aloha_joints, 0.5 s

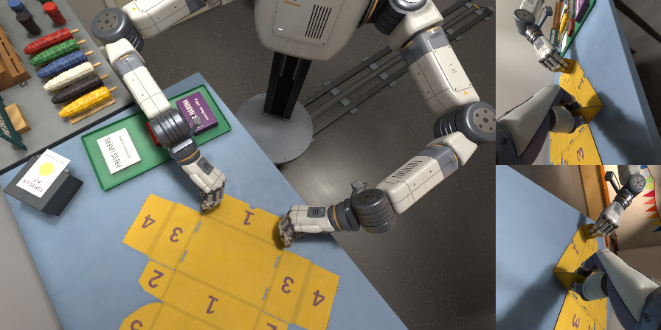R joints 71 47 -76 98 81 -43 -46, 622 -123 845, 50 0 -86, 9 99 5, 0, tips 15 38 124, 21 51 125, 4 51 125, -12 51 122, -28 51 109. L joints 77 41 -81 82 108 -47 -81, 654 114 845, 48 -13 -86, 17 98 -6, 0, tips 15 -40 125, 20 -53 125, 4 -53 125, -13 -52 122, -28 -51 110. Torso joints 587. Base. Camera 766 -9 1537, -36 -5 -93, -26 96 5
[1.335, 0.713, -1.417, 1.429, 1.893, -0.812, -1.406, 0.00, 0.015, -0.040, 0.125, 0.020, -0.053, 0.125, 0.004, -0.053, 0.125, -0.013, -0.052, 0.122, -0.028, -0.051, 0.110, 1.239, 0.816, -1.331, 1.710, 1.408, -0.745, -0.806, 0.00, 0.015, 0.038, 0.124, 0.021, 0.051, 0.125, 0.004, 0.051, 0.125, -0.012, 0.051, 0.122, -0.028, 0.051, 0.109, 0.587, 0.000, 0.000, 0.000]

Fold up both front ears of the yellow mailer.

[1.337, 0.582, -1.339, 1.045, 2.066, -1.025, -1.760, 0.00, 0.017, -0.061, 0.116, 0.020, -0.046, 0.122, 0.005, -0.048, 0.123, -0.012, -0.049, 0.121, -0.028, -0.050, 0.109, 1.263, 0.678, -1.343, 1.599, 1.268, -0.748, -0.636, 0.00, 0.017, 0.056, 0.117, 0.020, 0.046, 0.122, 0.005, 0.047, 0.123, -0.012, 0.048, 0.120, -0.028, 0.050, 0.109, 0.586, 0.000, 0.000, 0.000]
